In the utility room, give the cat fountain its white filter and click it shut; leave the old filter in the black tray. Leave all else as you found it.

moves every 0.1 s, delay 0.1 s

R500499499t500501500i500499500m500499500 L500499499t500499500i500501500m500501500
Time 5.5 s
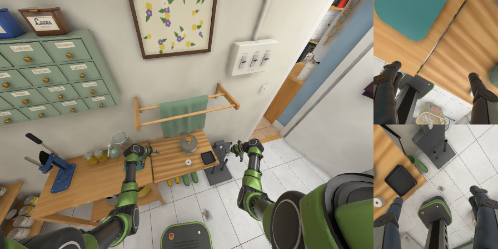C547 R589718373494599511595509469126t500425646i512574647m488574647e572651284 L432719367500600506569496572126t500575645i512426647m488426647e439655267

R496493501502499499500t500509500i500491500m500491500 L506495496502502501500t500491500i500509500m500509500
R490483504505497499500t500512500i500488500m500488500 L516488492504505502500t500488500i500512500m500512500
R481469507509494498500t500511499i500489499m500489499 L530479485507508504500t500489500i500511500m500511500
R474457510512491497500t500510499i500490499m500490499 L542470480510511505500t500489500i500511500m500511500
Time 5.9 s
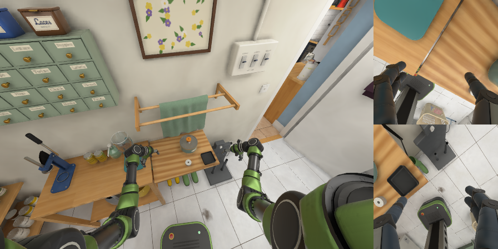C547 R588715374495599514595509471111t500435646i512563647m488563647e571652283 L435717366498600509571495570111t500565646i512436647m488436647e440655264

R469449512515489496500t500511500i500489500m500489500 L550464478512514506500t500489500i500511500m500511500
R466446515516488496500t500512500i500488500m500488500 L554460481513516506500t500489500i500511500m500511500
R465445515516488497500t500512500i500488500m500488500 L555458489513516506500t500489500i500511500m500511500
R465445516516488497500t500505500i500496500m500496500 L554457498513516507500t500489500i500511500m500511500
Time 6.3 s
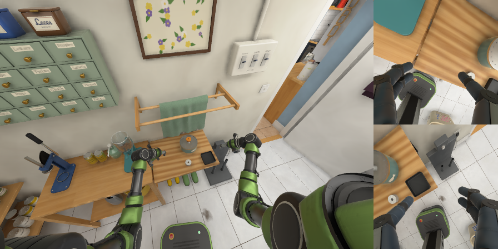C547 R578699379497595530599508485084t500449645i512550647m488550647e566654279 L452704361494597523582492557085t500552646i512449647m488449647e445658253

R466445516516488497500t500517499i500487500m500487500 L552456507513516507500t500489500i500511500m500511500
R466445516516488496500t500504500i500497500m500497500 L550456514513516506500t500499500i500501500m500501500
R467445516516488496500t500517498i500486499m500486499 L549456520513516506500t500490498i500508499m500508499
R467447515516488496500t500495500i500502500m500502500 L549455522513516506500t500496500i500504500m500504500
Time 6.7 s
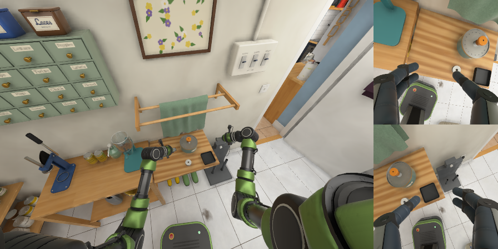C547 R565678386495587549600504502061t500462645i512539646m488539646e563654279 L472688364492591541593492537065t500542646i512459647m488459647e447658251

R471453513514490497500 L548455523513516506500t500489498i500509499m500509499
R477463509511492498500 L548455523513516506500t500477495i500519497m500519497
R486475505507495499500i500503500m500503500 L547456523512515506500t500501500i500500501m500500501
R493487502504497500500 L546457522512515506500i500495501m500495501
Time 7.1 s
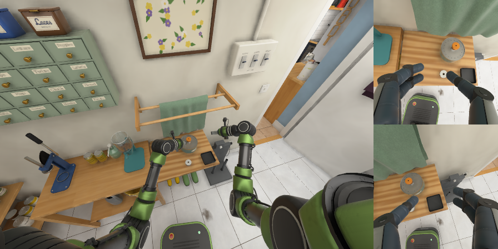C547 R557665390493580559599500512069t500456645i512542647m488542647e562654281 L486675372493584554598495520035t500525643i512472645m488472645e450657258

L540462519511513505500i500491501m500491501
L532469515509511504500
L521479509506507503500
L510489504
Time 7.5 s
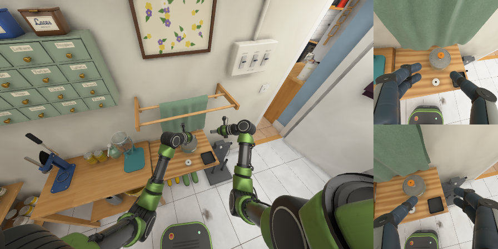C547 R556663390491579561599500514070t500456645i512542647m488542647e561654281 L500661379497576565600500505055t500537645i512464647m488464647e456654268

L503496500
hold
hold
L499499499
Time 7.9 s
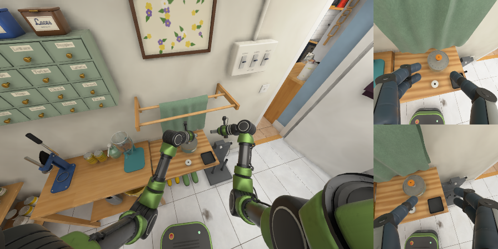C547 R556663390491579561599500514070t500456645i512542647m488542647e562654281 L501661380497576565600500504056t500537645i512464647m488464647e457654269

R499499499
hold
R498498498 L499499498
L498498498
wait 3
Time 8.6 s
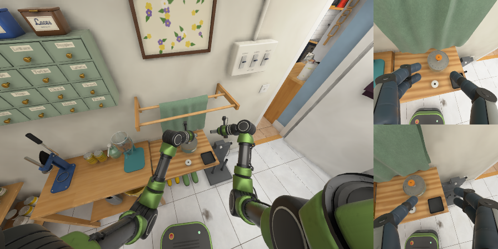C547 R555663390491579561599500514070t500456645i512542647m488542647e562654281 L501660380497576565600500504056t500537645i512464647m488464647e457654269

hold
R499500499 L499501499
R499504499e500505501 L499505499e500505501
R499510499e500510501 L499510498e500511501
R499516498e500518501 L499516498e500518501
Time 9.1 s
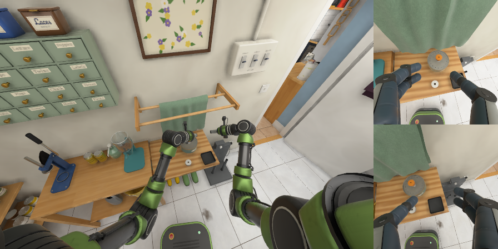C547 R555663390491579561599500514070t500456645i512542647m488542647e561653281 L501661380497576565600500504056t500537645i512464647m488464647e456653269

R499522499e500522501 L500522498e500523501
R499527499e500526500 L500528499e500526500
R500532499e500527499 L500533499e499527499
R500531498e500527499 L499531499e499527499
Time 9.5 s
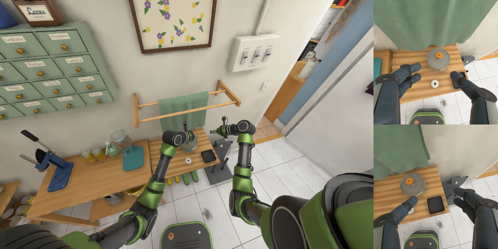C547 R555664390491579561599500514070t500456645i512542647m488542647e561654281 L501662380497576565600500504056t500537645i512464647m488464647e456654268

R500528498e500526500 L499528498e499527500
R499525499e500526501 L499525498e500526501
R499525499e500526501 L499525499e500526501
R499524499e500526502 L499525499e500526501
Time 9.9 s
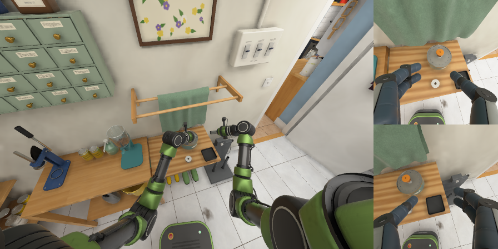C547 R555665390491579561599500514070t500456645i512542647m488542647e561654280 L501662379497576565600500504056t500537645i512464647m488464647e456654268

R499525499e500526501 L499526499e500526501
R499524499e500526501 L499525499e500526501
R499526499e500526501 L499525499e500526501
R499525498e500526501 L499524499e500526501
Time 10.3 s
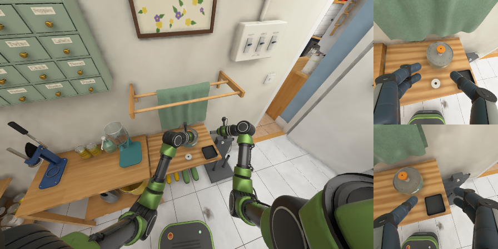C547 R555664390491579561599500514070t500456645i512542647m488542647e561654280 L501662380497576565600500504056t500537645i512464647m488464647e456654268

R499525498e500526501 L499525499e500526501
R499525499e500526501 L499526499e500526501
R499524499e500526502 L500525499e500526501
R500526499e500526501 L500526498e500526501
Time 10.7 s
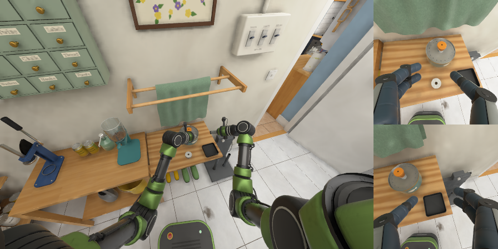C547 R555664390491579561599500514070t500456645i512542647m488542647e561654281 L501662380497576565600500504056t500537645i512464647m488464647e456654268

R500525499e500526501 L500525498e500526501
R500526499e500526501 L499525499e500526501
R499524499e500526502 L499524499e500526501
R499525499e500526501 L499525499e500526501
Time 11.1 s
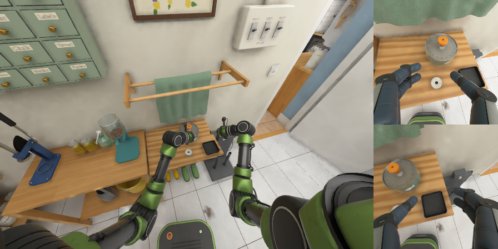C547 R556665390491579561599500514070t500456645i512542647m488542647e561653281 L501662380497576565600500504056t500537645i512464647m488464647e456653268

R499525499e500526501 L499525499e500526501
R499523499e500526502 L499524499e500526501
R499519499e501525503 L499519499e501525503
R499512499e501519503 L500513499e501519503
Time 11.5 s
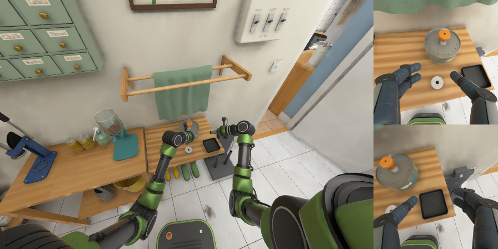C547 R555664390491579561599500514070t500456645i512542647m488542647e561653281 L501662380497576565600500504056t500537645i512464647m488464647e456653268

hold
hold
R500500498
hold
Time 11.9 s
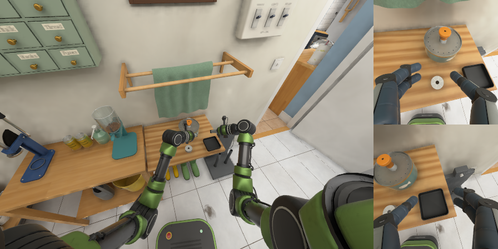C547 R555662390491579561599500514070t500456645i512542647m488542647e562654281 L501660380497576565600500504056t500537645i512464647m488464647e457654269

hold
R499500499 L499500499
hold
L500501504
L501504514
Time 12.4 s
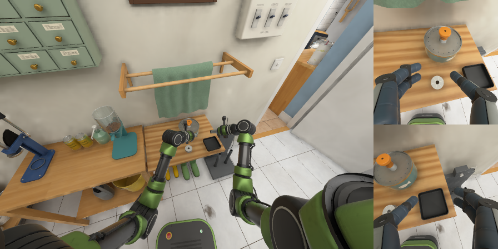C547 R555663390491579561599500514070t500456645i512542647m488542647e562654281 L501660380497576565600500504056t500537645i512464647m488464647e457654269

L504508528
L506512540
L507514547
L507515550
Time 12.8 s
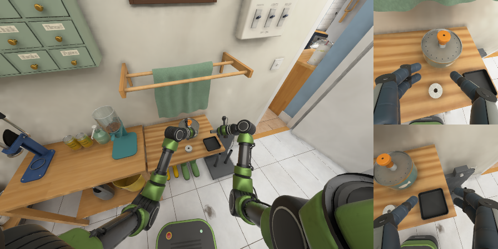C547 R555663390491579561599500514070t500456645i512542647m488542647e562654281 L503664390497576565600500504056t500537645i512464647m488464647e458651275

L507515551501500499500
L507515551
L506517547
L504520541
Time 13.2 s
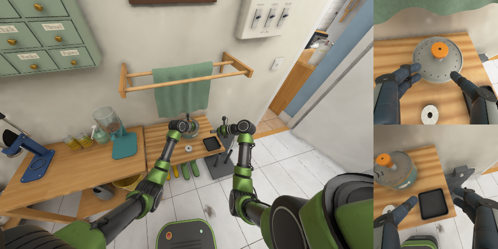C547 R555663390491579561599500514070t500456645i512542647m488542647e562654281 L505669407497576565600500504056t500537645i512464647m488464647e462644287

L502523533
L500525527
L498523521
L498518516
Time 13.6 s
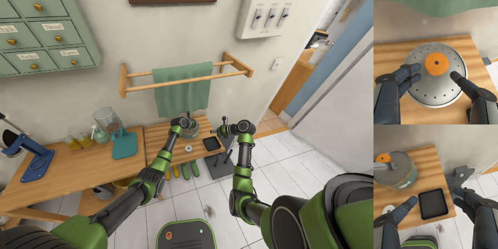C547 R555663390491579561599500514070t500456645i512542647m488542647e561654281 L506677419498575566600500504056t500537645i512464647m488464647e464636298

L499511510
L499505504
L499502500
L499500499
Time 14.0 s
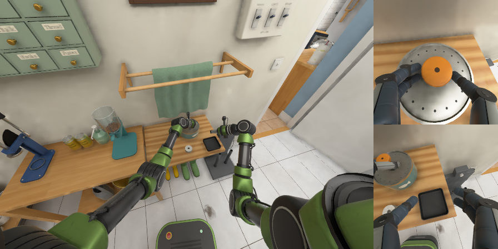C547 R555663390491579561599500514070t500456645i512542647m488542647e561654281 L506681423498575566600500504056t500537645i512464647m488464647e465632302

hold
hold
Lt500496500i500504500m500504500
Lt500495500i500505500m500505500
Li500505500m500505500
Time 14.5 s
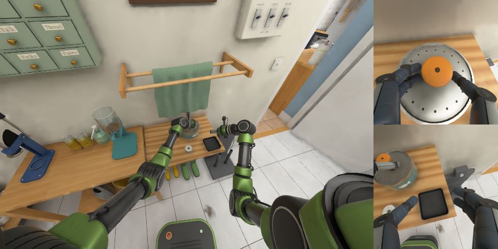C547 R555663390491579561599500514070t500456645i512542647m488542647e561654281 L506681423498575566600500504051t500534645i512466647m488466647e465632303

Lt500496500i500505500m500505500
Lt500496500i500505500m500505500
Lt500496500i500505500m500505500
Lt500496500i500505500m500505500
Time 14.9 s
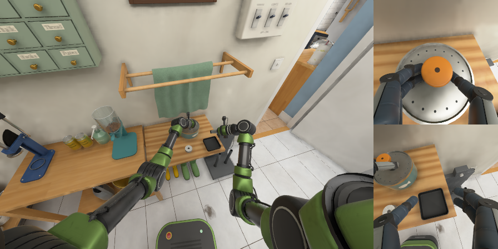C547 R555663390491579561599500514070t500456645i512542647m488542647e561654281 L506681423498575566600500504040t500530645i512472647m488472647e465632303

Lt500496500i500505500m500505500
Lt500496500i500505500m500505500
Lt500496500i500505500m500505500
Lt500496500i500505500m500505500
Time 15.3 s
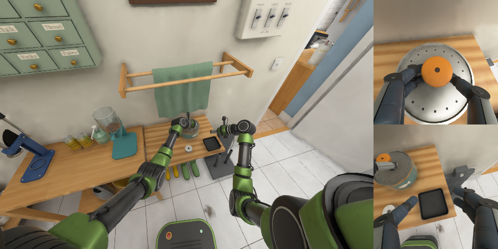C547 R555663390491579561599500514070t500456645i512542647m488542647e561654281 L506681423498575566600500504031t500526645i512477647m488477647e465632303

Lt500501500i500505500m500505500
Li500505500m500500499
Li500505500
Li500505500
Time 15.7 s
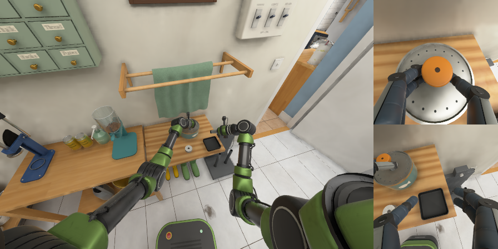C547 R555663390491579561599500514070t500456645i512542647m488542647e562654281 L506681423498575566600500504028t500526645i512483647m488478646e465632303

Lt500488497i500509497m500510498
Lt500478492i500516493m500518495
Lm500516495
L500498498t500478491i500517492m500518494
L500495498
L499490498
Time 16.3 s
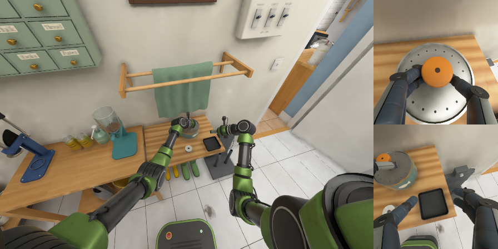C547 R555663390491579561599500514070t500456645i512542647m488542647e561654281 L506681423498575566600500504024t500523645i512484646m488480646e465632303

L499482498t500476490i500520491m500520492
L499473498t500473487i500522489m500523490
L499469498t500470486i500524489m500526489
L499469498t500471486i500524488
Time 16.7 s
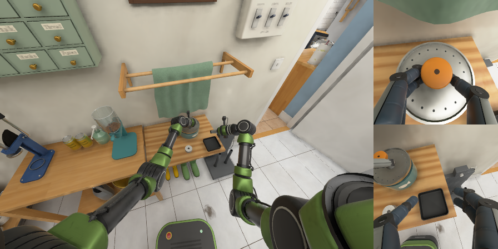C547 R555663390491579561599500514070t500456645i512542647m488542647e561654280 L506677422498575566600500504023t500523644i512485646m488480646e464633302

L499471499
L499475499m500526488
L499483499
hold
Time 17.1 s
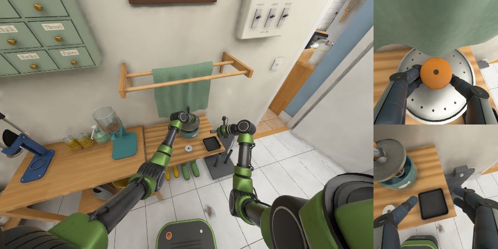C547 R555663390491579561599500514070t500456645i512542647m488542647e561654281 L506667423498575566600500504022t500522644i512484646m488480646e464632302

hold
hold
hold
R488501504500499499500 L489497495500501500500
R476503509500498499500 L477496490499502501500
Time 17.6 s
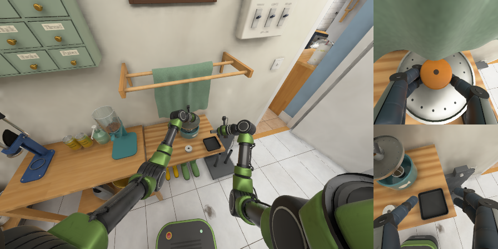C547 R555663390491579561599500514070t500456645i512542647m488542647e561654281 L506666423498575566600500504022t500522644i512484646m488480646e464632302

R460505515499497499500 L460495484499503501500
R449506519499496500500 L449495480498504501500
R442507522499495500500 L442496478498504501500
R439508523499495500500 L440497477498505501500
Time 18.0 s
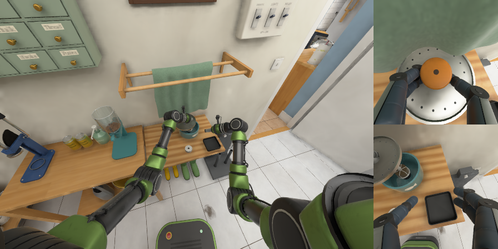C547 R545665395490580560599500517070t500456645i512543647m488543647e559653284 L495665419499576565600501501022t500522644i512484646m488480646e459637299

R439508524500495500500 L440498476498505501500
R439509524500495500500 L440499476498505501500
R442511524500495500500 L442499477498504502500
R448513523499495500500 L444499478498504502500
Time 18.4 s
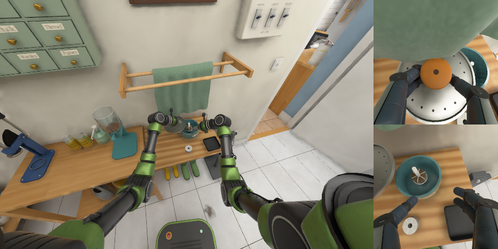C547 R522668404487580558597500523070t500456645i512543647m488543647e552648294 L473664410502578563600502494022t500522644i512484646m488480646e448643291

R463516521499496500500 L454499482498503501500t500472487m500527487
R479517517500497500500 L465499486498503501500
R492513511500498500500 L480499492
hold
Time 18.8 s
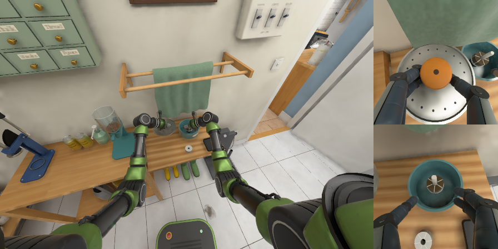C547 R510674411485581556596499527070t500456645i512543647m488543647e549644300 L459665404504579561599503490022t500522644i512485646m488480646e443645289

hold
L500498498
hold
hold
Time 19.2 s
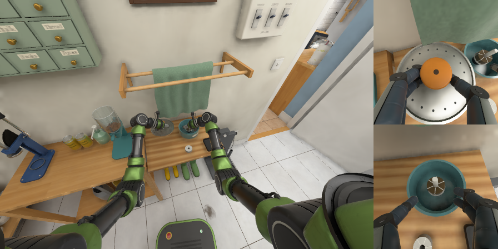C547 R510675412484581556596500528070t500456645i512543647m488543647e548644301 L457665404504579561599503490022t500522644i512485646m488480646e443645289

hold
hold
L501499499
R501499499
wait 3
R499506504
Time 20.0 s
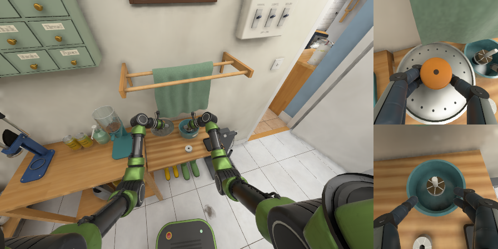C547 R510675412484581556596500528070t500456645i512543647m488543647e548644301 L457665404503579561599503490022t500522644i512485646m488480646e443645289

R497513510
R495522516
R494526520 Lt500473488i500523489m500528486
R494526519
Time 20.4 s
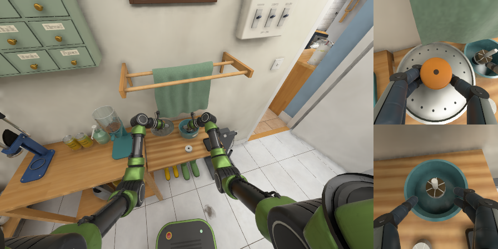C547 R509679415484581556596500528070t500456645i512543647m488543647e548643303 L457665404503579561599503490022t500522644i512485646m488480646e443645289

R495523516
R497518512
R498512508
R499507504
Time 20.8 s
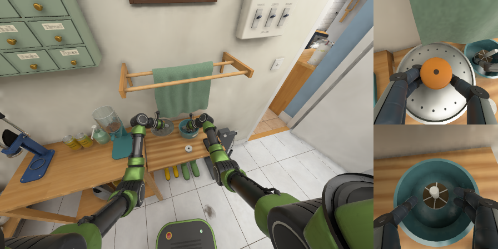C547 R507688422484581556596500528070t500456645i512543647m488543647e546637310 L457665404503579561599503490022t500522644i512485646m488481646e443645288

hold
hold
hold
Rt500505500i500496500m500496500
Ri500495500m500495500
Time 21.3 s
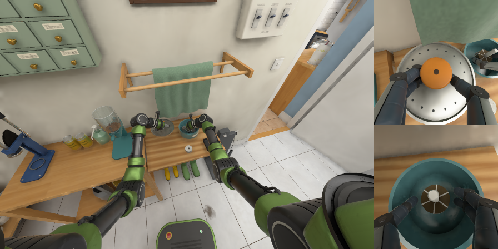C547 R507690423484581556596500528070t500456645i512543647m488543647e546637311 L457665404503579561599503490022t500522644i512485646m488481646e443645289

Rt500505500i500495500m500495500
Rt500505500i500495500m500495500
Rt500505500i500495500m500495500
Rt500505500i500495500m500495500
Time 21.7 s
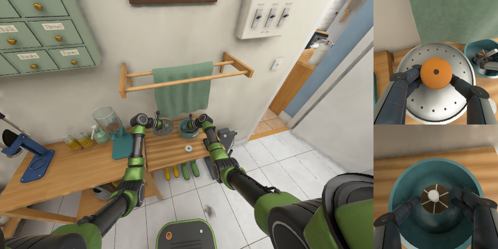C547 R507690423484581556596500528057t500462645i512537647m488537647e546637311 L457665404503579561599503490022t500522644i512485646m488481646e443645289

Rt500505500i500495500m500495500
Rt500505500i500495500m500495500
Rt500499500i500495500m500495500
Rt500503499i500498499m500498499
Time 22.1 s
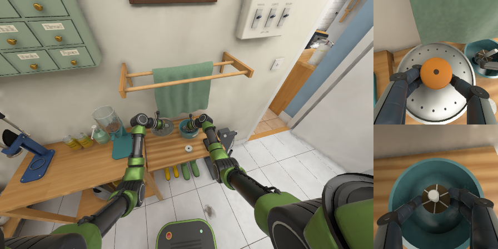C547 R507690423484581556596500528049t500466645i512532647m488532647e546637311 L457665404503579561599503490022t500522644i512485646m488481646e443645289

Rt500509498i500495499m500495499
Rt500515497i500492498m500492498
R500497499i500491498m500491498
R500486499t500513497i500489498m500489498
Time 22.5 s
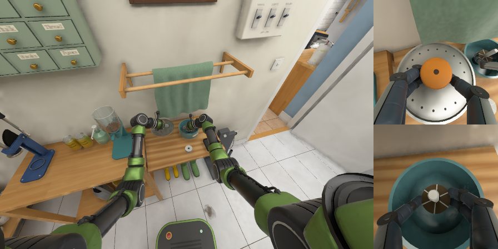C547 R507690423484581556596500528047t500468645i512532646m488532646e546637311 L457665404504579561599503490022t500522644i512485646m488481646e443645289

R500473499 Lm500529485
R500460499
R500455499
R502456497
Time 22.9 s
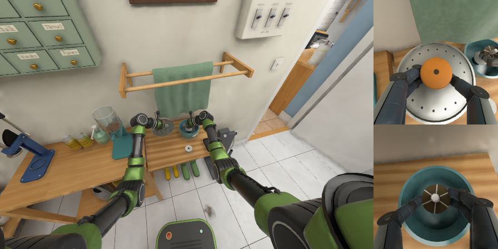C547 R507681423484581556596500528047t500468645i512532646m488531646e546637310 L457665404504579561599503490022t500522644i512485646m488481646e443645289

R507462494500502500500
R521475483499507500500
R536488472499512500500
R548498463498515500500
